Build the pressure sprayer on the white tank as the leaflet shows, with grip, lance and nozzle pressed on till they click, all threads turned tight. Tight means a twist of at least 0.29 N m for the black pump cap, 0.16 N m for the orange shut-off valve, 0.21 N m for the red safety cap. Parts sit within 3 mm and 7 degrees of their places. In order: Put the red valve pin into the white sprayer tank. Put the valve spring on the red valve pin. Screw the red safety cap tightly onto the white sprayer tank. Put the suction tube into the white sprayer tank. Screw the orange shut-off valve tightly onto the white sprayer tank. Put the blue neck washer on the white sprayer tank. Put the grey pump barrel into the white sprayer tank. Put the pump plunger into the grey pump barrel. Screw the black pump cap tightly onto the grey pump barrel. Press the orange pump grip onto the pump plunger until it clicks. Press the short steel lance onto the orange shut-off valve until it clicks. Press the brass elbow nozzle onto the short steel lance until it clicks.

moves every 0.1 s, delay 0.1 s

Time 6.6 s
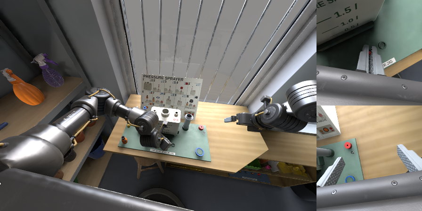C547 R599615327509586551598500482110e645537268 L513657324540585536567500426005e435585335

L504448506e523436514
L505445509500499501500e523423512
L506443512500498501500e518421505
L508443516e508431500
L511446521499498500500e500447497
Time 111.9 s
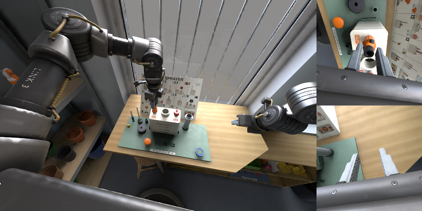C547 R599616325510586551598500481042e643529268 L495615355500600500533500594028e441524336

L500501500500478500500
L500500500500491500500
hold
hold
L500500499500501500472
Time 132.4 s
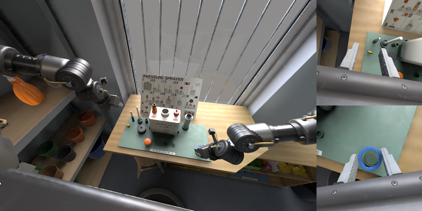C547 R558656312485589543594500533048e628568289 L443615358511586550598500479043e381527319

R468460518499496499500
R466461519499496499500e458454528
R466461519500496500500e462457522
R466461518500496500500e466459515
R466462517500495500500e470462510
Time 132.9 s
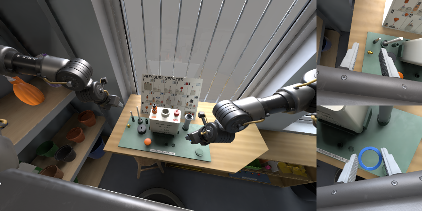C547 R542636322482589541592500539048e610547304 L443615358511586550598500479043e381527319

R466462518500495500500
R466461519500496500500
R466464522500496500500
R465470527500495500500
R466481534500495501500
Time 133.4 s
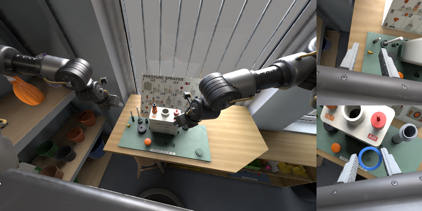C547 R525617332480590540589500546048e596529308 L443615358511586550598500479043e381527319

R469493541500495501500
R473503543500495501500e478508508
R478510540501496500500e477513509
R485513529501497500500e483514507
R492517515
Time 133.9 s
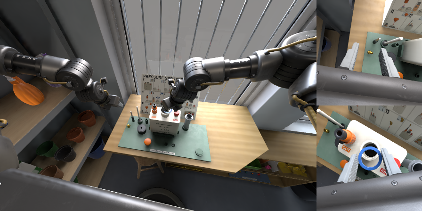C547 R511616351476590537585500553048e584530311 L443615358511586550598500479043e381527319

R498515504
R501508500
hold
hold
hold
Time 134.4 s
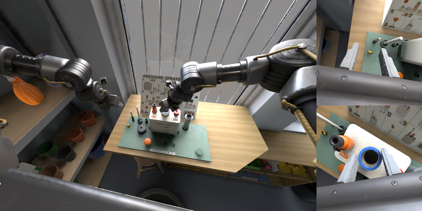C547 R510620354476590537584500554048e581535313 L443615358511586550598500479043e381527319

hold
R500501499
R500503498501500500500
R499504499
R500503500
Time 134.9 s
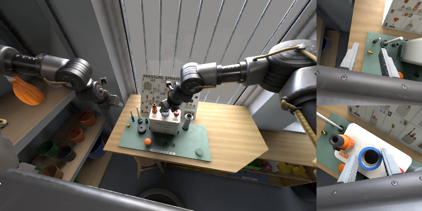C547 R510621353476589538584500554048e582535313 L443615358511586550598500479043e381527319

R500501500
R500500500500500500514
hold
hold
hold
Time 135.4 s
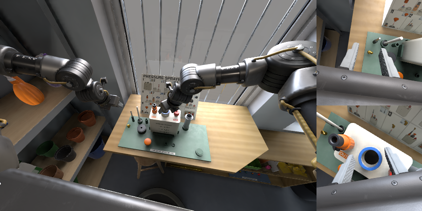C547 R510622354476589538584500554062e581536313 L443615358511586550598500479043e381527319

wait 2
R504487494
R511475489500501500490
R524469488502506501500
R538474489503511501500
R549484491504515502500
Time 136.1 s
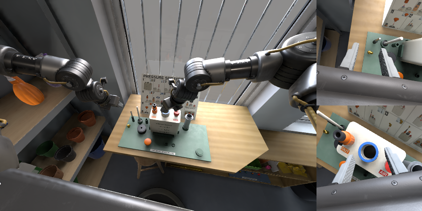C547 R514614350477589540586500551057e586530311 L443615358511586550598500479043e381527319

R554498493504517502500e536494486
R553515495504518502500
R548527497504518501500
R540536499504516501500
R532538503504513500500
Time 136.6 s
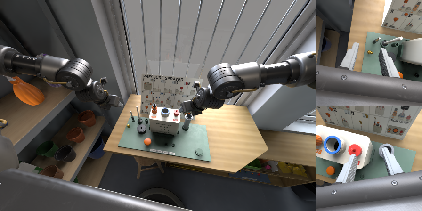C547 R539615347487585551597500525052e603530305 L443615358511586550598500479043e381527319

R520536509502508500500
R507531515
R500525516
R498519512e496515504
R498510506e497506502
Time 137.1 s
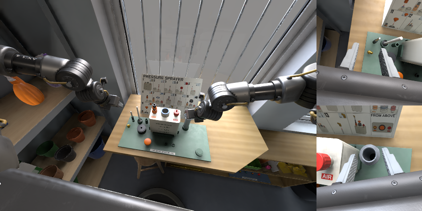C547 R548632352493583555599500512052e607544306 L443615358511586550598500479043e381527319

hold
hold
hold
hold
R500500501500500500460
